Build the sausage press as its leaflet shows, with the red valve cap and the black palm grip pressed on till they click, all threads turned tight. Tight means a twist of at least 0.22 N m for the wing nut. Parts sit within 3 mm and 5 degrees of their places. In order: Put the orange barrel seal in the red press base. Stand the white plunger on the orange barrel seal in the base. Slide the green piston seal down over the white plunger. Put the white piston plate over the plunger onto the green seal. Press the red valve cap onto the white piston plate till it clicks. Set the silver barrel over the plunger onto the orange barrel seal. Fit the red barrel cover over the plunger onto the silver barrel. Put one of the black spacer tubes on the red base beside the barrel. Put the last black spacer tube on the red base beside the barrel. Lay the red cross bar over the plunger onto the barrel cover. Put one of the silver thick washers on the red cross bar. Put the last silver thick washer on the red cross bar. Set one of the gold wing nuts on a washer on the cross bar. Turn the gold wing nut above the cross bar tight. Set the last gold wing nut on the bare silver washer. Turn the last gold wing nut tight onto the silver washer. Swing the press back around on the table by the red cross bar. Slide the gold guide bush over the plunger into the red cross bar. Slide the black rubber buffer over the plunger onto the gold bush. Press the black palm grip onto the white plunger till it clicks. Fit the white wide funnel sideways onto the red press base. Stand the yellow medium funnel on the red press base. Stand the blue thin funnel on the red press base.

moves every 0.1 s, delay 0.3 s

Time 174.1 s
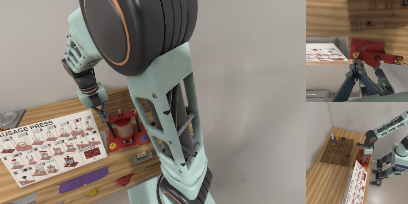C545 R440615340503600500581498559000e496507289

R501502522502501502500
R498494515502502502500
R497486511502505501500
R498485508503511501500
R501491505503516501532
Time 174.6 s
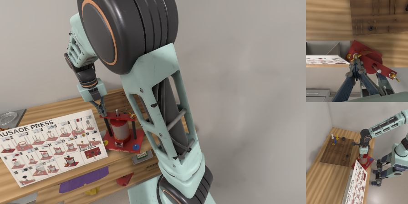C545 R437615346501600498581501559000e494509293

R504497502502519501500
R506500497501520501500
R507500495501520500500
R506500496501519500500
R506500496500519500500
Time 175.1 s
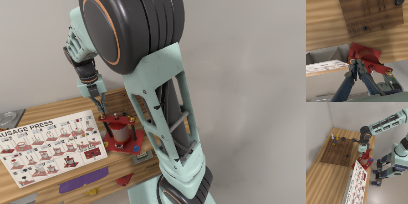C545 R438611347500600499591500540008e496508290

R506499497500519500500
R506500497500517500500
R504501497500513500500
R503500498500507500500
hold
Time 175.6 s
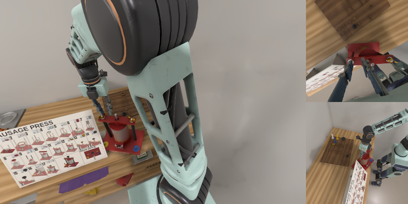C545 R441611346500600500600500508032e498506288

hold
hold
R497497500500506500500
R495494500500512500500
R495494500500516500500
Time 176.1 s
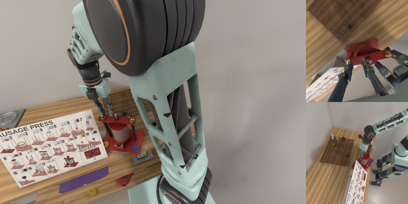C545 R443611345500600500600500492032e499506286

R494497500500517500500
R494499500500518500500
R494501500500518500500
R494501500500518500500
R494501500500518500500
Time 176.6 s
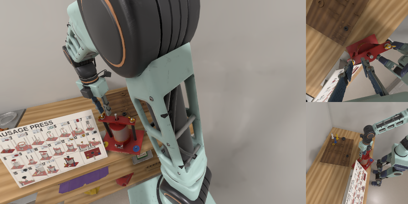C545 R440608344500600500595500468032e498506286

R494501499500518500500
R494501499500518500500
R494501500500517500500
R494501500500517500500
R495501500500515500500
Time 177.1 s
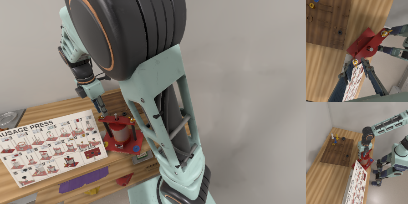C545 R437609344501600500578499438032e495507287

R496501500500512500500e493502498
R498500500500507500500
hold
R500500500
hold
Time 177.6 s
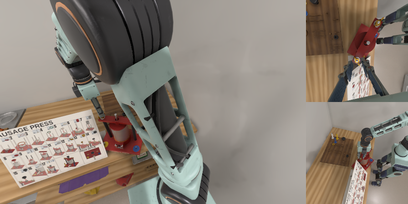C545 R434609344501600500559499419032e492508286

R500501500500499500500
R500500500500493500500
R500500500500487500500
R500500500500483500500
R500500500500482500500
R500500500500481500500
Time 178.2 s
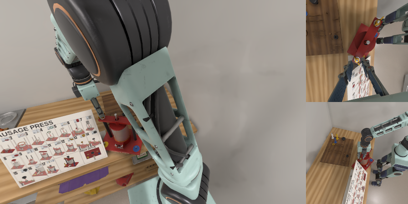C545 R434610344501600500559499419032e492508286

R500500500500481500500
R500501501500481500500
R500501500500481500500
R500500500499481500500
R500500500500481500500
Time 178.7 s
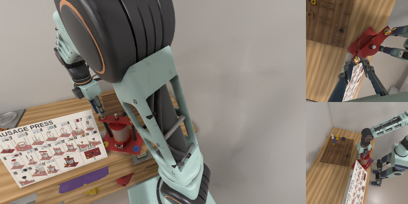C545 R434610344501600500582499443032e493508287

R500500500500481500500
R500500499500481500500
R500500500500481500500
R500501500500481500500
R500501500500481500500
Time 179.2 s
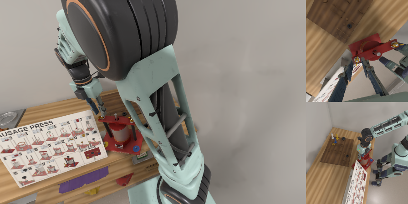C545 R434610344501600500597499475032e494508288

R500500500500481500500
R500500500500481500500
R500500500500481500500
R500500500500481500500
R501500500500481500500
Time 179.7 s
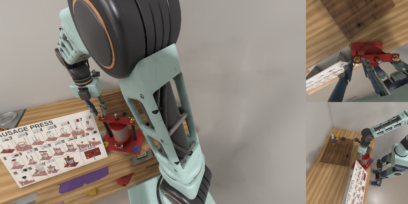C545 R434610344500600500599499515032e495508289

R500501500499481500500
R500501500499481500500
R500501500500482500500
R500500500500481500500
R500500500500481500500
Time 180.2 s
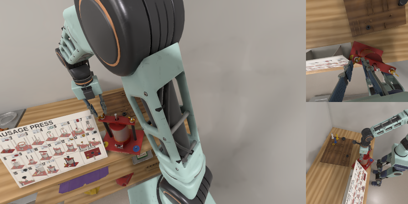C545 R434610344500600500587500549032e495508290

R500500500500481500500
R500500499500481500500
R500500500500482500500
R500501500500482500500
R500501500500481500500
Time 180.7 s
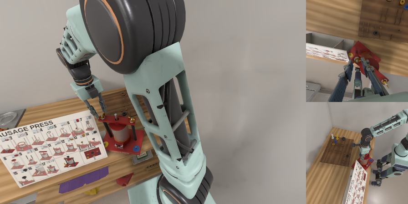C545 R434610344500600500567500574032e496508291

R500500500500481500500
R500500500500481500500
R500500500500481500500
R500500500500481500500
R500500500500481500500
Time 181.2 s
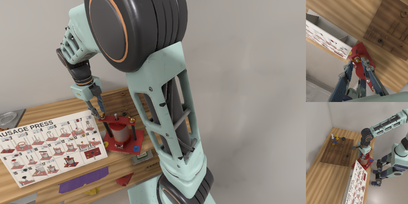C545 R434610344500600499533501594032e497508292

R500501500500481500500
R500501500500481500500
R500500500500481500500
R500500500500481500500
R500500500500481500500
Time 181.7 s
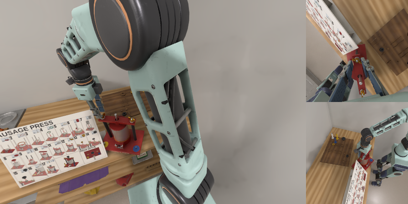C545 R434611344500600499498501600032e498508293

R501500500500481500500
R501501500500482500500
R500503500500484500500
R500506500500486500500
R500511500500492500500
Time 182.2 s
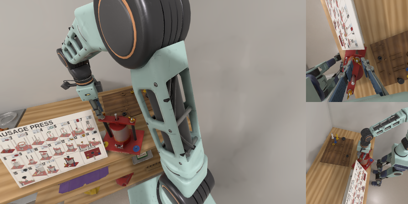C545 R434611344500600499466501594032e499508294

R499514500
R499510500
R500504500
R501501500500500501500
hold
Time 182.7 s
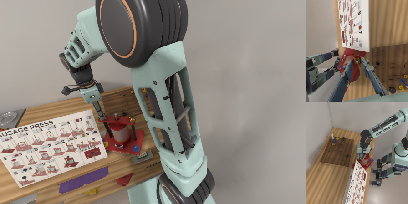C545 R434615344500600499445501583032e498509296

hold
R499499500500500500477
hold
R500500500
hold
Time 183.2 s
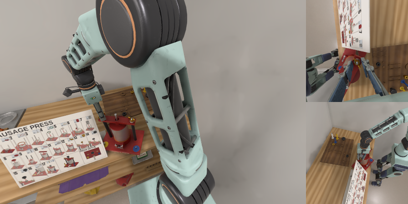C545 R434616344499600499445500583032e498509296

hold
hold
R500500500500501500500
R500500500500506500500
R500500500500511500500
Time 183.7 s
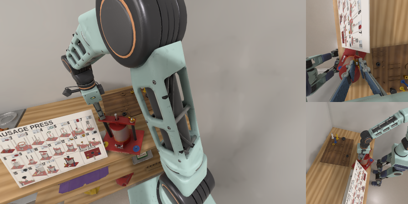C545 R434616344499600499445500583016e498509296

R500500500500513500500
R500500500500513500500
R500500500500510500500
hold
hold
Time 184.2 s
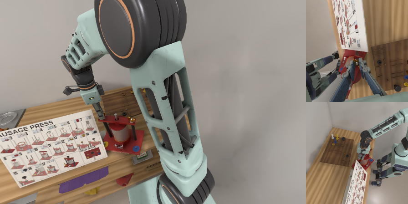C545 R434616344499600499455500589016e498509296

R500500500500501500516
hold
hold
hold
R500498500500501500468
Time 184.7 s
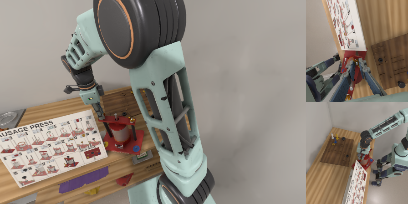C545 R434616344499600499462501593016e498509295

R501489497500501499500
R502479492
R506475479
R513476466500500499500
R513486468
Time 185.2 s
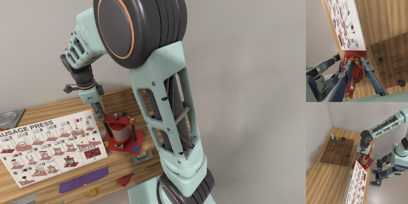C545 R434614344500600499464501593026e498508294

R509500479499500500500
R504504491
hold
R500500499
R500501500500500500500
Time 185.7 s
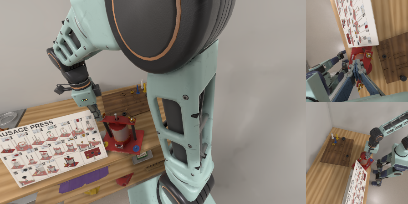C545 R439606331500600500463500593000e506504284

hold
R500500500
hold
B500501500
B500503500
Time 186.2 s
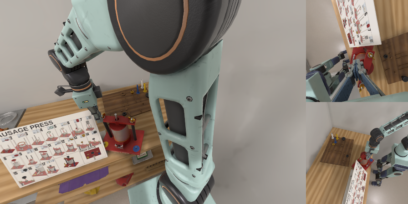C545 R440606330500600499463501593000e507503283

B500506500
B500509500
B500512500
B500515500
B500517500
B500519500
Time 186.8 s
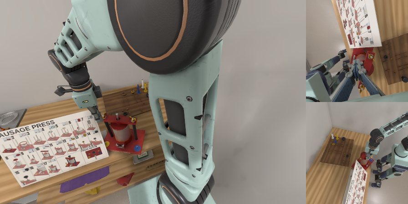C545 R439606330500600499463501593000e506503283

B500521500
B500523500
B500526500
B500528500
B500530500
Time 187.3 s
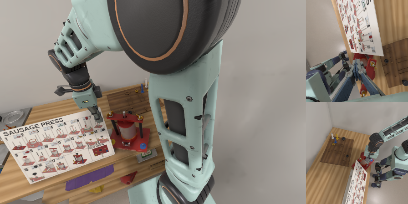C545 R440606330500600499463501593000e507503283

B499531500
B499533500
B500535500
B500536500
B500537500
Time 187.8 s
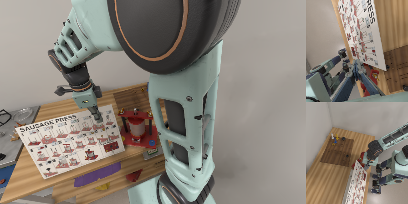C545 R439606330500600499463501593000e506503283

B500538500
B500539500
B500539500
B500539500
B500539501
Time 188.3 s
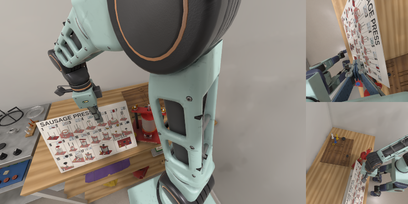C545 R439606330500600499463501593000e504503283

B499540501
B499540500
B500540500
B500540500
B500539500
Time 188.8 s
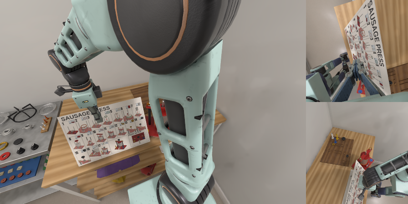C545 R439606330500600499463501593000e506503283

B500538500
B500537500
B500536500
B500535500
B500533500
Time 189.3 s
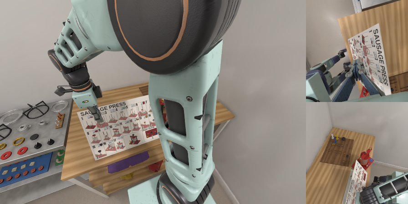C545 R440606330500600499463501593000e505503283

B500531500
B500530500
B500528500
B500526500
B500524500
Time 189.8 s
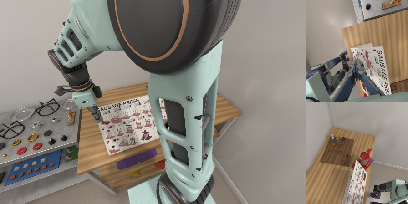C545 R440606330500600499463501593000e507503284

B499522500
B499520500
B500518500
B500515500
B500512500
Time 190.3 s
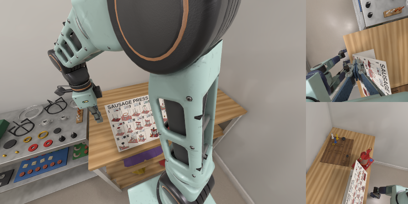C545 R440606330500600499463501593000e507503283

B500510500
B500507500
B500505500
hold
hold
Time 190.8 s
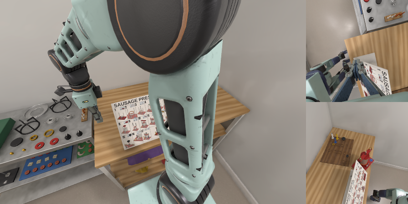C545 R440606330500600499463501593000e506503284

hold
R504490506500504499500
R508480513501508498500
R513471522501512498500
R519469528501515497500
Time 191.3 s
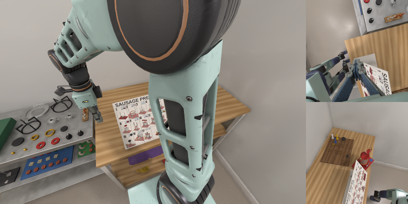C545 R439606330500600499463501593000e506503283

R529477531500517496500
R538489530500518496500
R544502528500517496500
R547510525501516496500
R547515523500515496500
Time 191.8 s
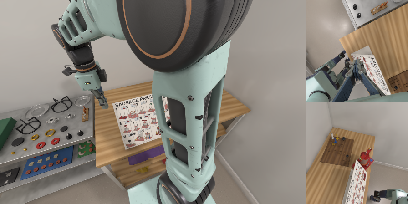C545 R448593342504600500486501599000e508503284

R547517521500515497500
R548519518500515498500
R549519515500515498500
R549517512500516499500
R549517510501517499500
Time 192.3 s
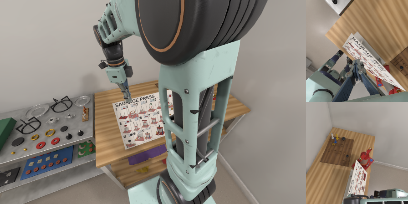C545 R473598355510599497516501599000e511503286

R552517507501517499500
R551517505501517500500
R551517502501518501500
R552517500501518501500
R551516498501518501500
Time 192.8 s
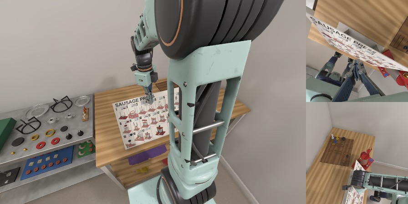C545 R497607362510599494543501590000e515503289

R552518497502518501500
R550518497502517501500
R551519495502516500500
R551520495502516500500
R549520494503516501500
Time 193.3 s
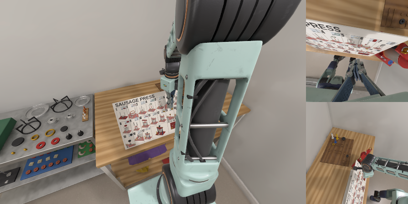C545 R527617362505600493572501569000e520503291

R549520493503516501500
R550520493503515500500
R549522493503515500500
R549523492503515500500
R548525492503516500500
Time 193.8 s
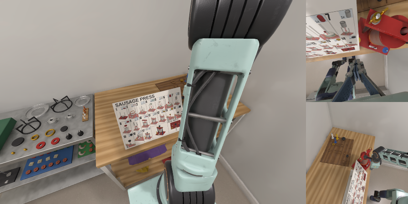C545 R555628359501600496590501544000e526505297

R545528493504516500500
R542532495505515500500
R540535496505515499500
R534539497506515499500
R525539499506513499500
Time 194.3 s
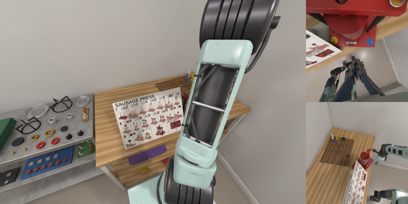C545 R580642356499600502599501516000e536511308

R516533499505510499500
R509524501504507499500
R503512501
hold
hold
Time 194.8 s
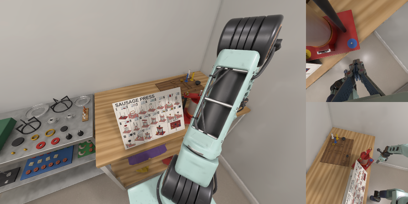C545 R596660354501599510600500492000e552521318

R499499500
hold
hold
R497505505
R495510511
